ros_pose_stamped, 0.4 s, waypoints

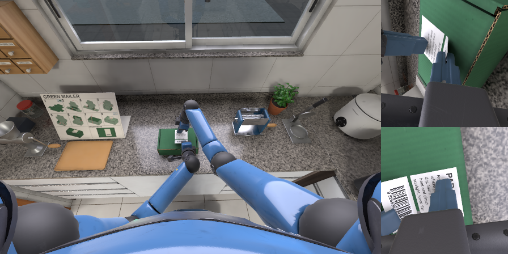R 589 59 96, 0 31 -95, 100 2 0, 0. L 506 30 100, 79 17 -59, -59 -2 -80, 0. Base. Head -1 56. Camera 100 -1 850, 57 -1 -82, -1 -100 0
right_pose: {position: {x: 0.5895, y: 0.0587, z: 0.0963}, orientation: {x: -0.692, y: -0.705, z: -0.111, w: 0.110}}
right_gripper: {position: 0.0000}
left_pose: {position: {x: 0.5058, y: 0.0303, z: 0.1003}, orientation: {x: -0.662, y: 0.597, z: -0.264, w: 0.369}}
left_gripper: {position: 0.0002}
base: {forward: 0.0000, left: 0.0000, turn_left: 0.000}
head: {pan: -0.014, tilt: 0.969}

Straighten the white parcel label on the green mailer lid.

right_pose: {position: {x: 0.5886, y: 0.0586, z: 0.1059}, orientation: {x: -0.692, y: -0.705, z: -0.109, w: 0.111}}
left_pose: {position: {x: 0.5060, y: 0.0303, z: 0.1020}, orientation: {x: -0.662, y: 0.596, z: -0.264, w: 0.369}}
left_gripper: {position: 0.0062}
base: {forward: 0.0000, left: -0.0001, turn_left: 0.000}
